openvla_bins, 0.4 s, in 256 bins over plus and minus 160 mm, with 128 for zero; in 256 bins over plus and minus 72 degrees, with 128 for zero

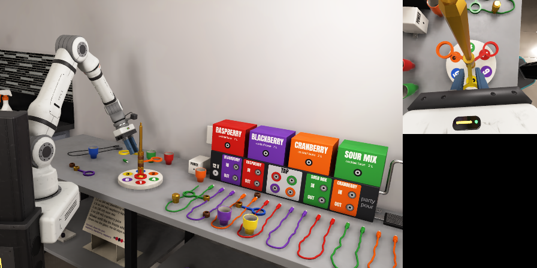R -317 79 1635, 41 91 7, -35 23 -91, 26. Base. Camera 1518, 5 -97 -26

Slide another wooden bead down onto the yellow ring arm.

113 110 129 127 128 126 60 128 128 128
